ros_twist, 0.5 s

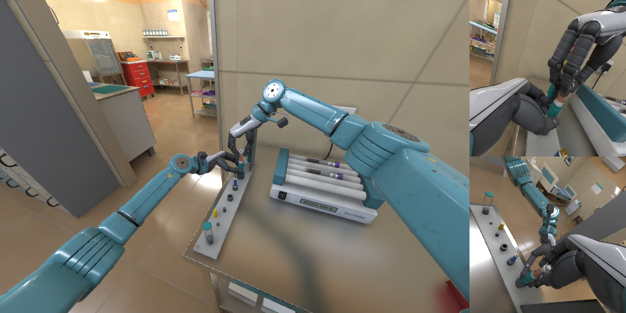R 619 -115 128, 0 -1 -100, 13 99 -1, 10, tips 15 32 125, 25 58 126, 6 57 126. L 620 -113 58, -28 -86 -43, -95 31 0, 15, tips 15 -30 124, 21 -60 125, 4 -61 125. Base. Head -10 36. Camera 173 -15 449, 79 -14 -59, -17 -99 0

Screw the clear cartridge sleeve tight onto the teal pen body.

right_twist: {linear: {x: -0.001, y: 0.001, z: -0.001}, angular: {x: 0.00, y: 0.00, z: -1.71}}
right_gripper: {position: 0.000}
right_thumb: {thumb_x: 0.003, thumb_y: 0.015, thumb_z: -0.005}
right_index: {index_x: -0.002, index_y: -0.002, index_z: -0.002}
right_middle: {middle_x: 0.000, middle_y: 0.001, middle_z: -0.002}
left_twist: {linear: {x: 0.000, y: 0.000, z: 0.000}, angular: {x: 0.00, y: 0.00, z: 0.00}}
left_gripper: {position: 0.000}
left_thumb: {thumb_x: 0.000, thumb_y: 0.000, thumb_z: 0.000}
left_index: {index_x: 0.000, index_y: 0.000, index_z: 0.000}
left_middle: {middle_x: 0.000, middle_y: 0.000, middle_z: 0.000}
cmd_vel: {linear: {x: 0.000, y: 0.000}, angular: {z: 0.000}}
head: {pan: 0.00, tilt: 0.00}
